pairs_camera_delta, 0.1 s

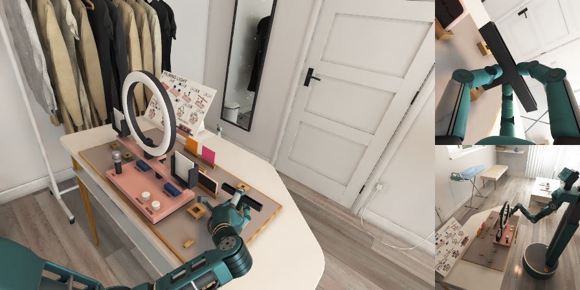R 71 173 716, 41 -34 84, 85 -18 -49, 20, tips 0 -17 152, 20 11 152, -14 8 152. Base. Camera 595, 11 -85 -51

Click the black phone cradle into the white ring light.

position x=-4 y=-9 z=-24 rotation rx=+0.3 ry=-0.2 rz=-0.1 grip=-15 thumb thumb_x=+0 thumb_y=+12 thumb_z=-6 index index_x=-15 index_y=-9 index_z=-7 middle middle_x=+14 middle_y=-8 middle_z=-8
